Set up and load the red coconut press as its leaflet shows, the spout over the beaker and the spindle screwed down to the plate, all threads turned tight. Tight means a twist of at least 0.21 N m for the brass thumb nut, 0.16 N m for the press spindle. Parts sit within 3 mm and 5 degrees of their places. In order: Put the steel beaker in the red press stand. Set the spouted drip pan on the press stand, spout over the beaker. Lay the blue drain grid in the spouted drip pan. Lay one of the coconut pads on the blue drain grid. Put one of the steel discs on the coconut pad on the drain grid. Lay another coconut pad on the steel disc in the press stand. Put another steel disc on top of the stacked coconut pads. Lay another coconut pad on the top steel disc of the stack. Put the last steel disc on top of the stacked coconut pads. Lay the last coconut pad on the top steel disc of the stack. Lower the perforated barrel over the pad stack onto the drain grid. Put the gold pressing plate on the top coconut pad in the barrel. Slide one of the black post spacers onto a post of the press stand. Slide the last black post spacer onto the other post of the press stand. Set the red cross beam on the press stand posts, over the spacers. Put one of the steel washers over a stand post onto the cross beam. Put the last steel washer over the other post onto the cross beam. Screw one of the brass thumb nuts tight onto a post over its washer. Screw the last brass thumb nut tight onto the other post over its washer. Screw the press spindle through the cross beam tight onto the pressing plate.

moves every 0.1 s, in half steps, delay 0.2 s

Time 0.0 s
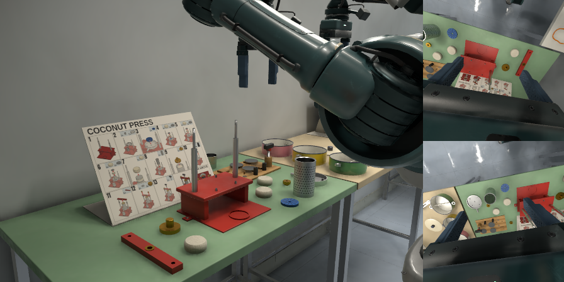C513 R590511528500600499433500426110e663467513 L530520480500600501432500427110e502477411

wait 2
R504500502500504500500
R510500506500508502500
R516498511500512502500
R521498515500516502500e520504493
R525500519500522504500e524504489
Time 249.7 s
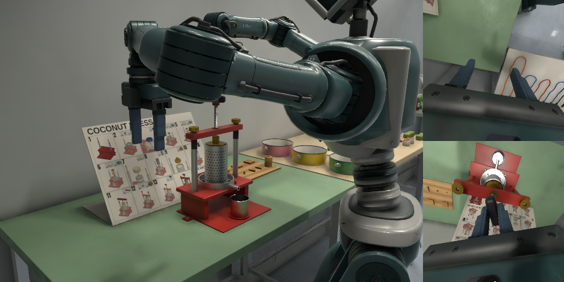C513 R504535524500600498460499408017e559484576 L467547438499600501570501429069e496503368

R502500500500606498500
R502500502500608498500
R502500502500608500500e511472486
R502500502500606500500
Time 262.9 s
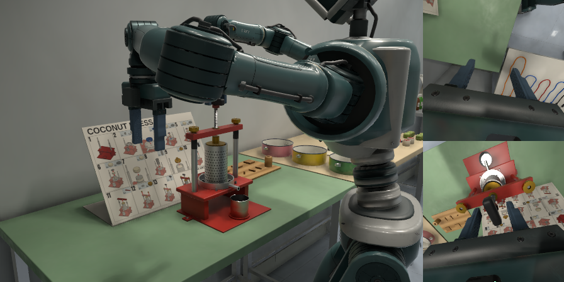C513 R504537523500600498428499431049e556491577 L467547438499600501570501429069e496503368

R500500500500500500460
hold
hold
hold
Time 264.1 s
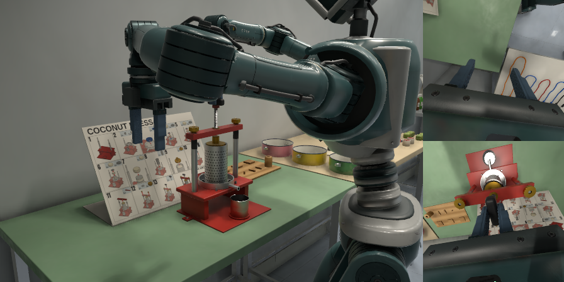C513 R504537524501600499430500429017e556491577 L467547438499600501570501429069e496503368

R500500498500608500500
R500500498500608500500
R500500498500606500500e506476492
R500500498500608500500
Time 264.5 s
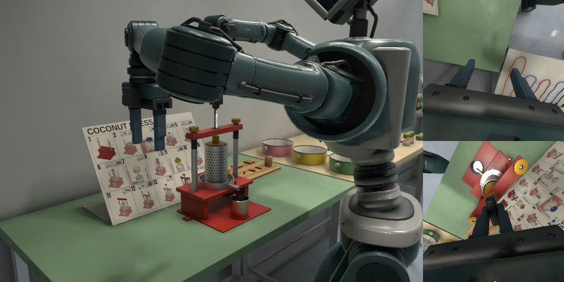C513 R504537524500600499400500496017e557487576 L467547438499600501570501429069e496503368

R500500498500606500500
R500500498500608500500e508474490
R502500498500608500500
R502500498500606500500
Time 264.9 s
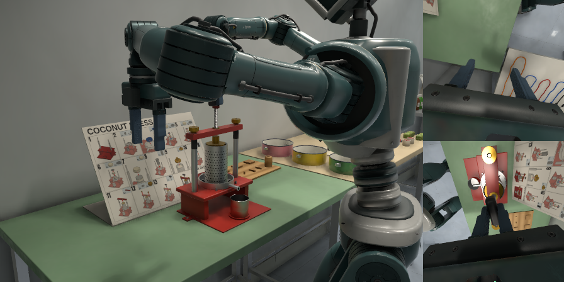C513 R504538524500600499427501568017e559482575 L467547438499600501570501429069e496503368

R502500498500606500500e510474488
R502500498500606500500
R502500498500608500500
R502500498500608500500e511472482
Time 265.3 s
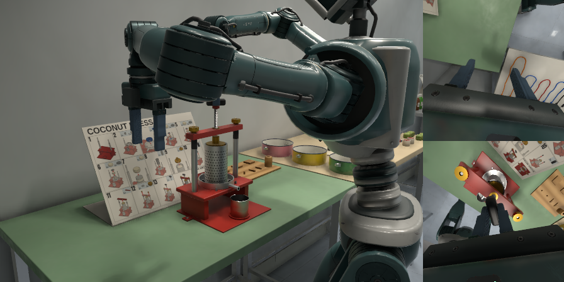C513 R504538524500600499497501600017e560477573 L467547438499600500570501429069e496503368

R502500498500606500500
R502500498500606500500
R502500498500606500500e509468478
R502500496500606500500
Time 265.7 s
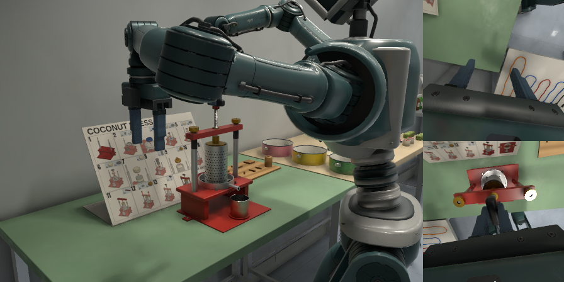C513 R504538524500600499569501572017e563471569 L467547438499600501570501429069e496503368

R502500496500608500500
R502500498500606500500
R500500498500606500500e511468466
R500500498500606500500
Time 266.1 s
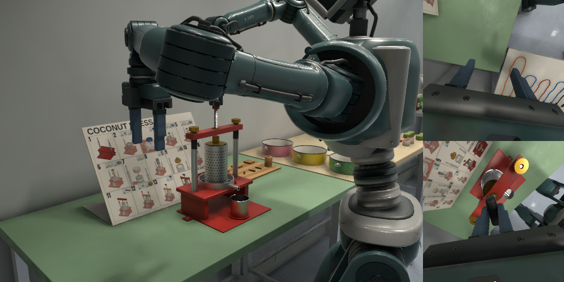C513 R504538524500600499600500502017e564465565 L467547438499600500570501429069e496503368

R500500498500598500500
R500500498500560500500
hold
hold
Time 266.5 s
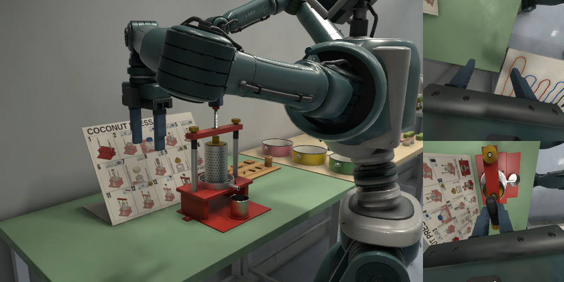C513 R504538524500600499576499436017e566459558 L467547438499600501570501429069e496503368

R500498498500500500524
hold
hold
hold
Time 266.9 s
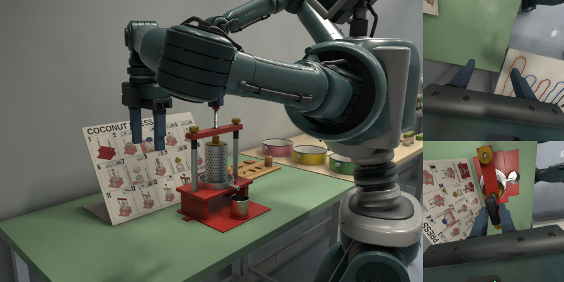C513 R504538523500600499574499433027e567458556 L467547438499600501570501429069e496503368

R500502502500498500517
R500502500500472500500
R500500500500430500522
R500500500500404500500
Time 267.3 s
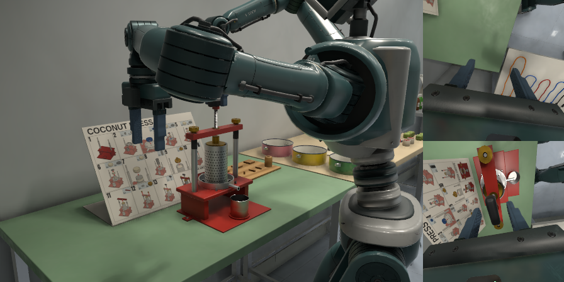C513 R504538523500600499576499435054e567458557 L467547438499600501570501429069e496503368

R500500500500396500500
R500500500500392500500
R500500500500394500500
R498500500500394500500e491526522
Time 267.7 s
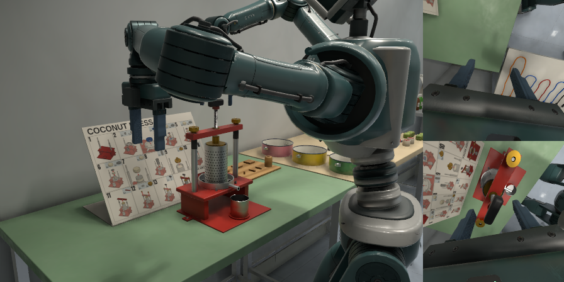C513 R504538523500600499600500499072e565463563 L467547438499600501570501429069e496503368

R500502500500394500500
R500500500500394500500
R500500500500394500500
R500500500500394500500
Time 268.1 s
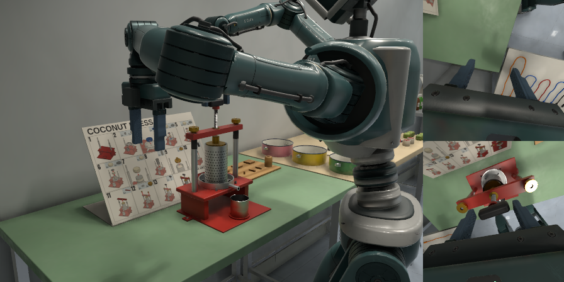C513 R504538523500600499572501570072e563470568 L467547438499600501570501429069e496503368

R500502498500396500500e492522512
R500502498500394500500
R500500500500394500500
R500500500500394500500
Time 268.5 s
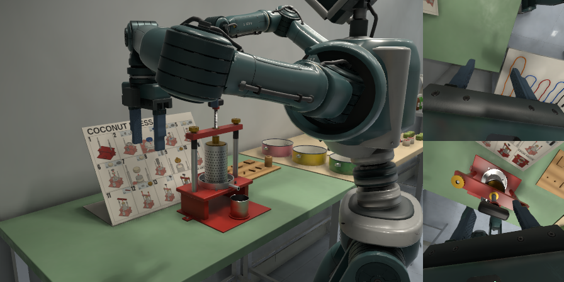C513 R504538523500600499501501600072e561476572 L467547438499600501570501429069e496503368

R500500500500394500500
R500500500500394500500e494520508
R500500500500394500500
R500500498500394500500
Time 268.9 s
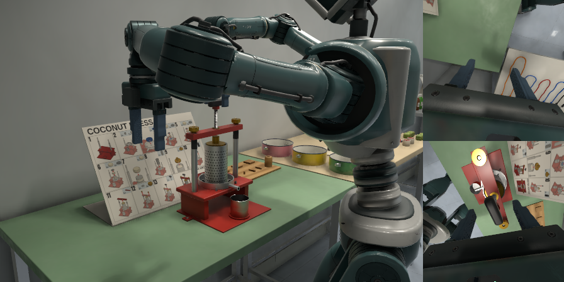C513 R504538523500600499430501571072e559482575 L467547438499600501570501429069e496503368

R500500500500394500500
R500500500500394500500e494518506
R500500500500392500496
R500500500500394500500
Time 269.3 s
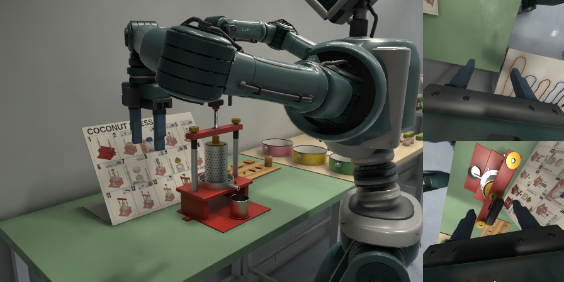C513 R504538523500600499400500502072e557486576 L467547438499600501570501429069e496503368

R500502500500394500500
R500502500500422500500
R500500500500464500500e500500500
hold
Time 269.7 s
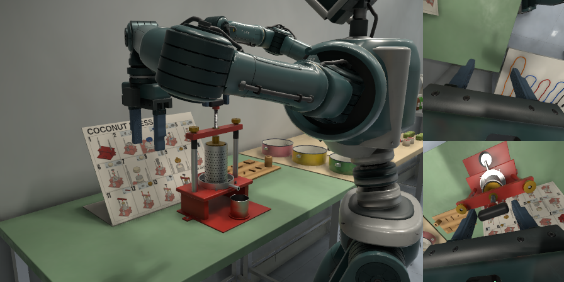C513 R504538523500600499427499432068e556491578 L467547438499600501570501429069e496503368

R500500500500500500480
R500500500500500500500
R500500500
R498500498
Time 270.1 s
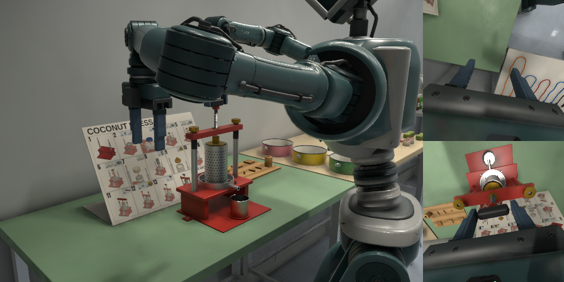C513 R504538523500600499433499426060e556491578 L467547438499600501570501429069e496503368

hold
R498500498500528500500
R498500498500570500500
R498500498500598500500
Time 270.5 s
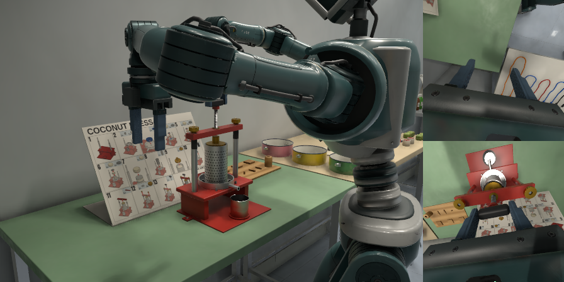C513 R504538524501600499432500427057e556491578 L467547438499600501570501429069e496503368

R498500498500606500500e508476494
R498500500500606500500
R500500500500606500500
R500500500500606500500
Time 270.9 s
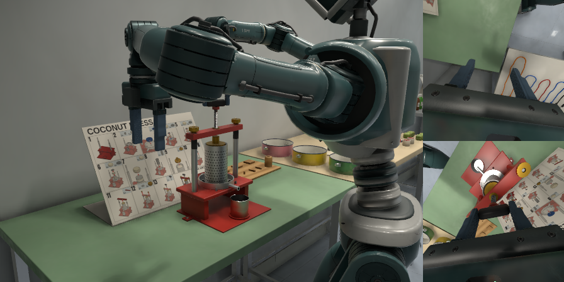C513 R504538523500600499401500488057e557488577 L467547438499600501570501429069e496503368

R500500500500606500500e508474492
R500500500500606500500
R502500498500606500500
R502500498500606500500
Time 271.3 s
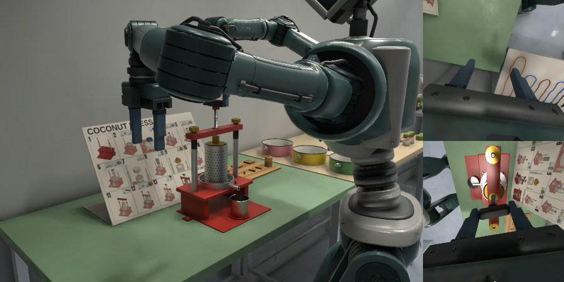C513 R504538524500600499422501562057e558483575 L467547438499600501570501429069e496503368

R502500498500606500500e510472488
R502500498500606500500
R502500498500606500500
R502500498500608500500e511472484
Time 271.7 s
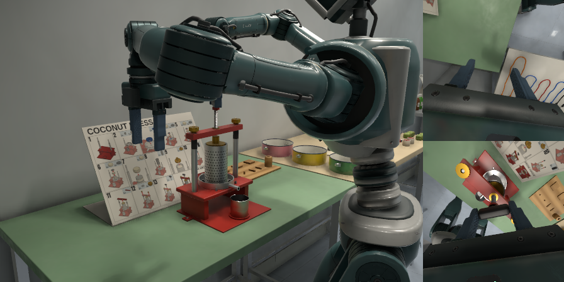C513 R503539524500600499488501599057e560478573 L467547438499600500570501429069e496503368

R502500498500606500500
R502500496500606500500
R502500496500606500500
R502500496500606500500e511468476
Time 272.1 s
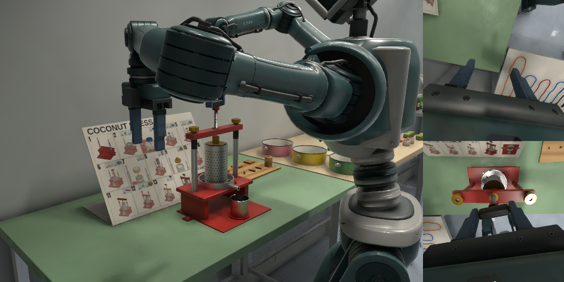C513 R504539524500600499562501578057e562473570 L467547438499600501570501429069e496503368

R502500496500606500500
R502500496500604500500
R502500496500604500500
R500500496500606500500e512466464
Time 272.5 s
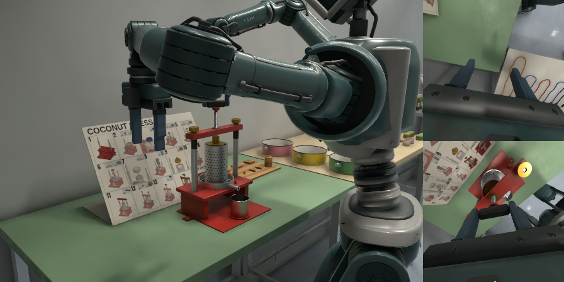C513 R504539524500600499599500512057e564467566 L467547438499600501570501429069e496503368

R500500496500606500500
R500498496500580500500
R500498498500536500500
hold
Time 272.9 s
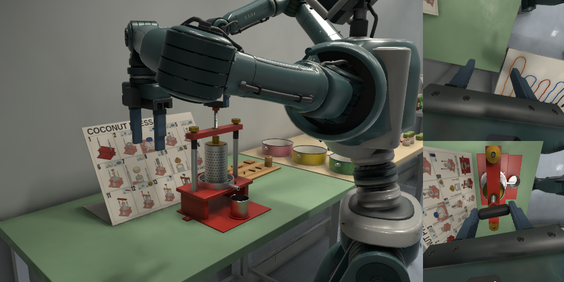C513 R504539524500600499580499440057e566460559 L467547438499600501570501429069e496503368

hold
R498498498500500500512
hold
hold
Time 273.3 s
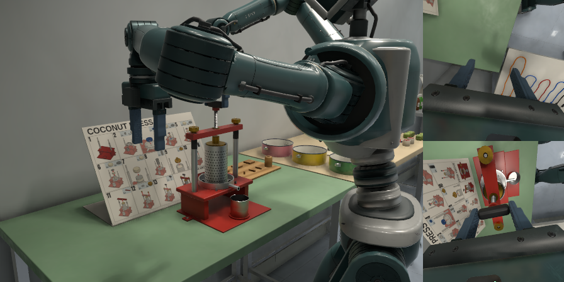C513 R504539524501600499575499433057e566459557 L467547438499600501570501429069e496503368

hold
R502502500500490500503
R502502500500452500500
R500500500500414500500
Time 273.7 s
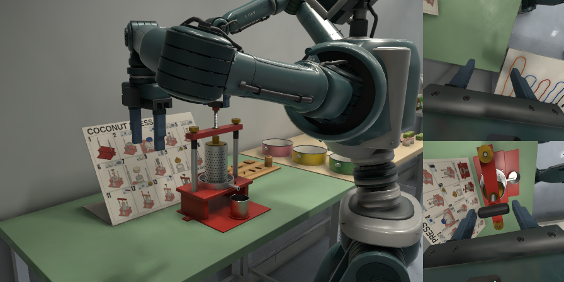C513 R504539523500600499575499434072e566459557 L467547438499600501570501429069e496503368

R500500500500396500500
R500500500500394500500
R500500500500394500500
R498500500500392500500
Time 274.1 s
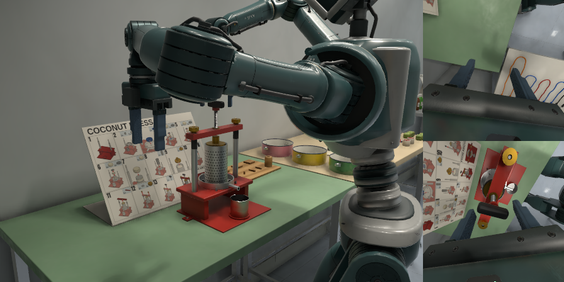C513 R504539523500600499599500489072e565463562 L467547438499600501570501429069e496503368

R498500500500394500500e491526522
R500500500500394500500
R500500498500394500500
R500502498500392500500
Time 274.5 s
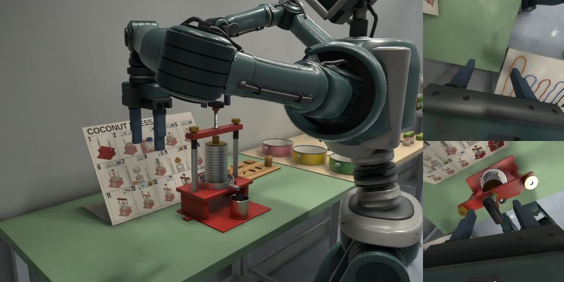C513 R504539523500600499578501563072e563470568 L467547438499600501570501429069e496503368

R500502500500394500500
R500500500500394500500e493522512
R500500500500394500500
R500500500500394500500
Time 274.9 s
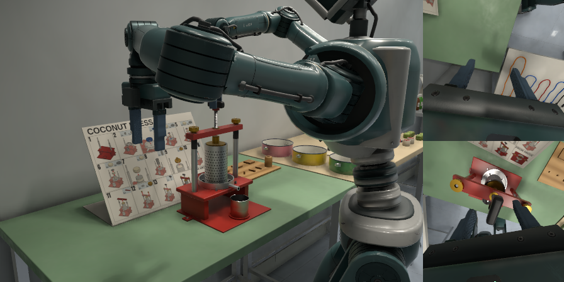C513 R504539523500600499510501599072e561476572 L467547438499600501570501429069e496503368

R500500500500394500500
R500500500500394500500e494520510
R500500498500394500500
R500500498500394500500
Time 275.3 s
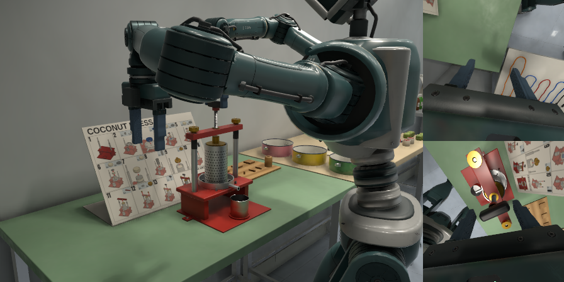C513 R504539524500600499437501578072e559482575 L467547438499600501570501429069e496503368

R500502500500394500500
R500500500500394500491e496518506
R500500500500394500500
R500500500500392500481
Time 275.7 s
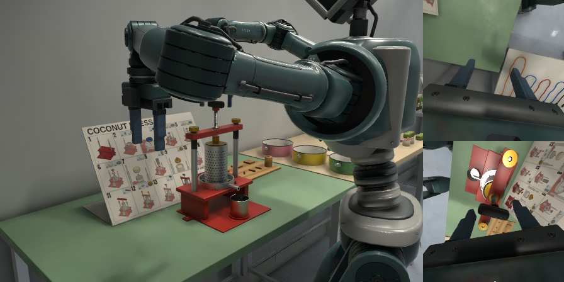C513 R504539523500600499401500511072e557486576 L467547438499600501570501429069e496503368

R500500500500394500500
R500500500500404500500e496514504
R500500500500440500500
hold
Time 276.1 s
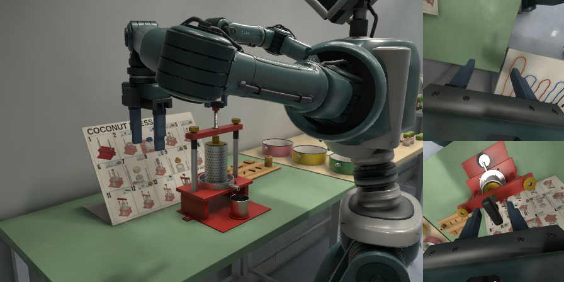C513 R504539523500600499422499438049e556491578 L467547438499600501570501429069e496503368

hold
R500500500500500500460
hold
hold
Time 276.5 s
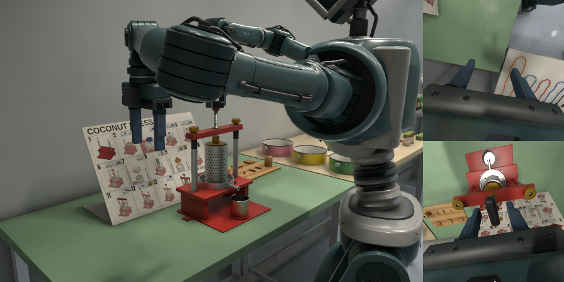C513 R504539523500600499434499425049e556492578 L467547438499600501570501429069e496503368

hold
hold
hold
hold
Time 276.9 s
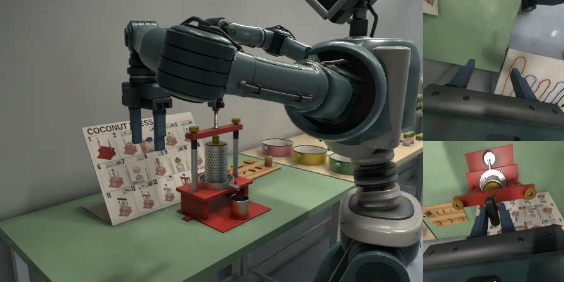C513 R504539524500600499434499425018e556492578 L467547438499600501570501429069e496503368

hold
R498500498500510500500
R498500498500548500500
R498500498500586500500
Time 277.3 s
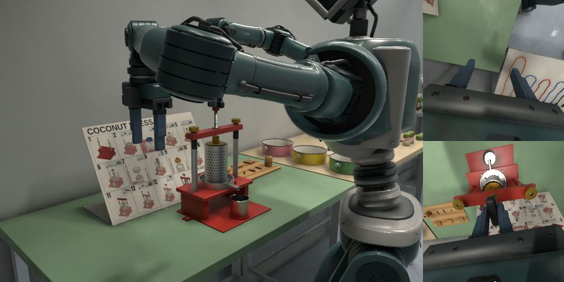C513 R504539524500600499433499425017e556492578 L467547438499600501570501429069e496503368

R498500498500604500500e506478494
R498500498500608500500
R500500500500606500500
R500500500500606500500
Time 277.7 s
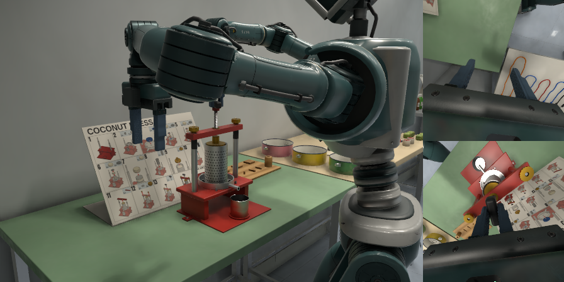C513 R504539523500600499402500478017e556489577 L467547438499600501570501429069e496503368

R500500500500606500500e508474492
R500500500500606500500
R502500500500606500500
R502500500500606500500
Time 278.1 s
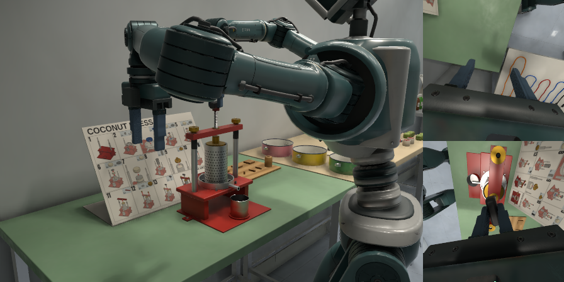C513 R504539523500600499415501553017e558485576 L467547438499600501570501429069e496503368

R502500498500606500500e508474488
R502500498500606500500
R502500498500606500500
R504500498500606500500e511472486
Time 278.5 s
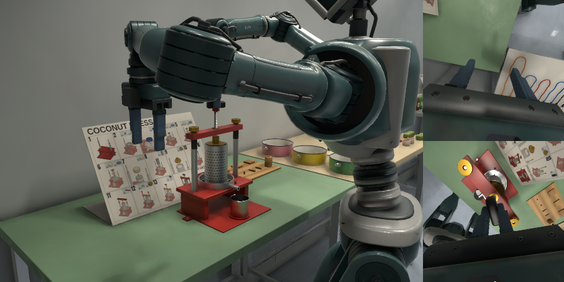C513 R503539524500600499477501597017e559480574 L467547438499600500570501429069e496503368

R504500498500606500500
R502500496500608500500
R502500496500606500500e509470480
R502500496500606500500
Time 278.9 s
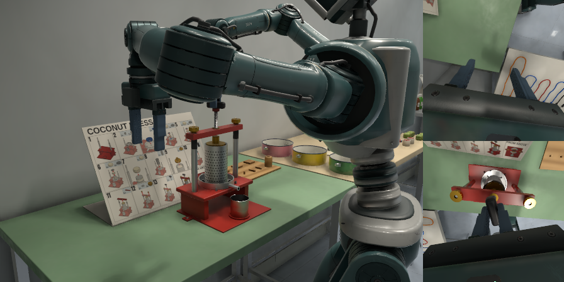C513 R503540524500600499553501585017e561474571 L467547438499600501570501429069e496503368

R502500496500606500500
R502500496500606500500
R502500496500606500500e509466470
R500500496500606500500
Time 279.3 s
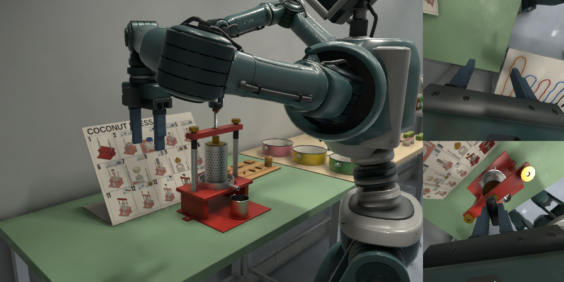C513 R504540524500600499597500522017e563468567 L467547438499600500570501429069e496503368

R500500496500606500500
R500500496500596500500
R500498496500558500500
R498498496500522500500
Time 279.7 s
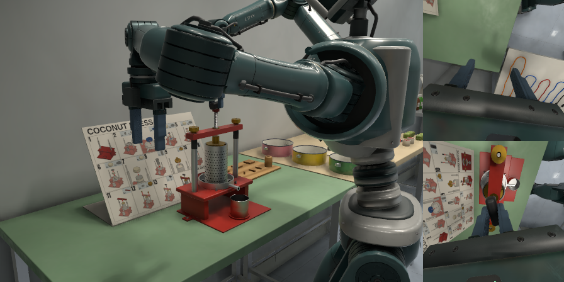C513 R504540524500600499585499448017e565462561 L467547438499600500570501429069e496503368

hold
hold
R500500498500500500500
hold
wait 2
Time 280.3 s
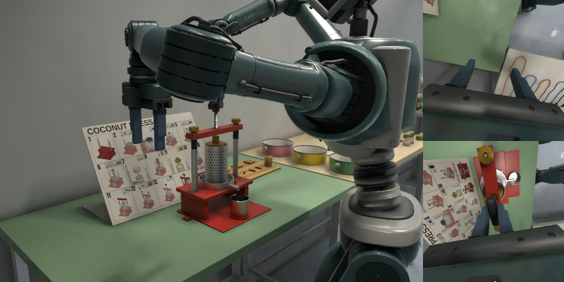C513 R504540524500600499575499433017e566460558 L467547438499600501570501429069e496503368

R500500500500500500500
hold
hold
hold
R500500500500500500524
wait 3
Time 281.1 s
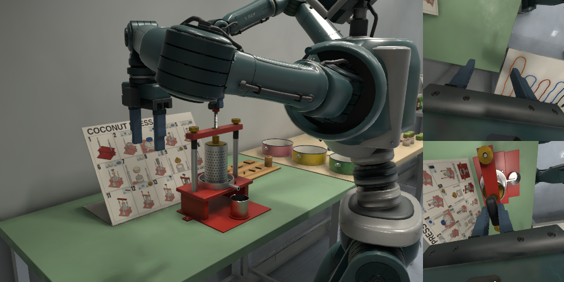C513 R504540524500600499574499433022e566460559 L467547438499600501570501429069e496503368

hold
hold
R500500500500498500516
R500500498500466500500
R498498498500424500531
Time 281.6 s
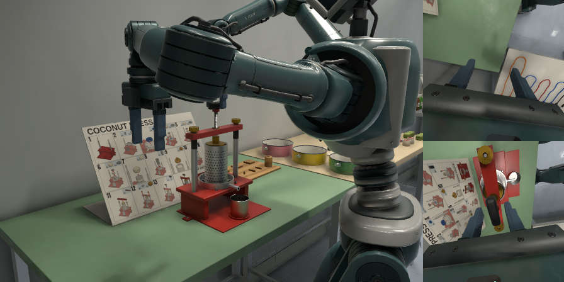C513 R504540524500600499574499433041e566460559 L467547438499600501570501429069e496503368

R498500498500400500500
R500500500500394500500
R500500500500394500500
R500500500500394500500
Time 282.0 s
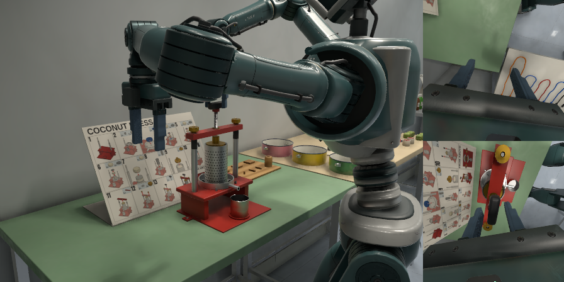C513 R504540523500600499596499473042e564464563 L467547438499600501570501429069e496503368

R500502500500394500500
R500500500500392500500e493526520
R500500498500394500500
R500500498500396500500
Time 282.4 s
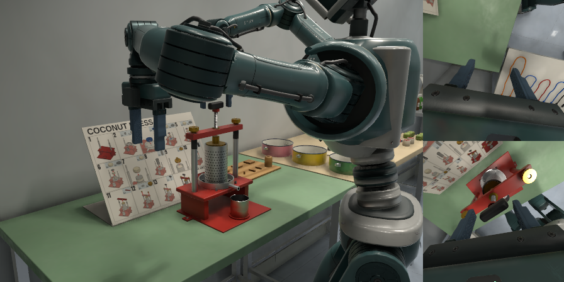C513 R504540524500600499587500549072e562471569 L467547438499600501570501429069e496503368

R500502500500394500500
R500500500500394500500
R500500500500392500500e494520510
R500500500500394500500
